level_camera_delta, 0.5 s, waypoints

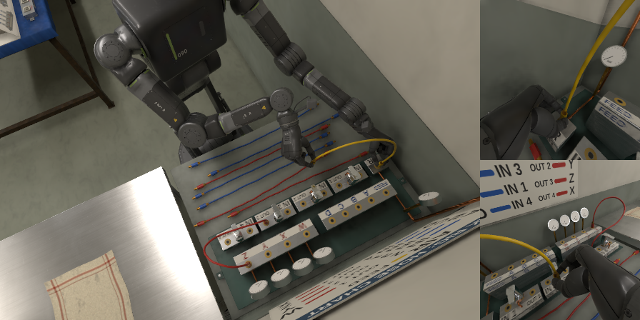R 174 881 343, 64 72 -27, -38 0 -93, 1, tips 16 36 124, 16 59 125, 6 45 63, -10 44 55, -22 42 51. L 443 1009 382, 6 71 -70, -100 6 -2, 1, tips 16 -36 124, 16 -59 126, 7 -46 62, -10 -43 55, -22 -42 50. Base. Camera 1076, -6 93 37, 100 7 0

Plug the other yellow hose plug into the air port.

R501500500500500500499t500517494i502483493m500500500r500500500l501500500 L499507501501500501499t503466482i507535480r500500500l501501501 B500500500
